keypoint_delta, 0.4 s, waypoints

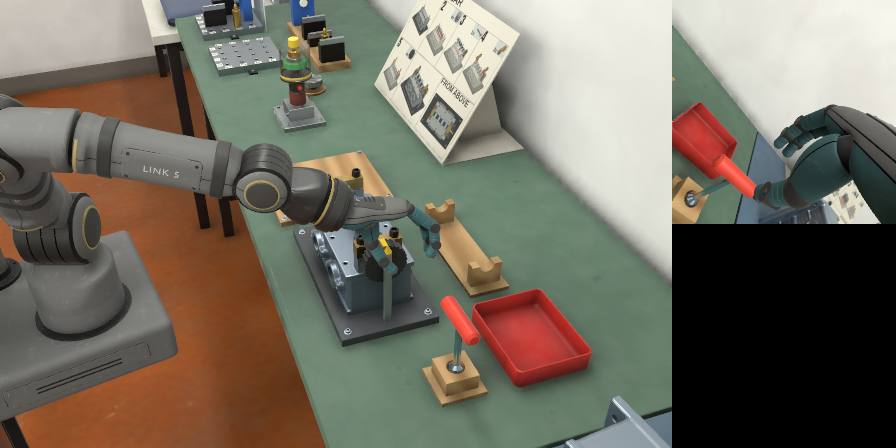R 70 571 714, 41 90 -12, 90 -38 20, 39, tips 12 13 105, 20 65 106, 6 65 105. Base. Camera 784, -2 59 81, 100 4 0

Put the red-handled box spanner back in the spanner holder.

R496498501507498501499500500t500500500i500499500m500500500
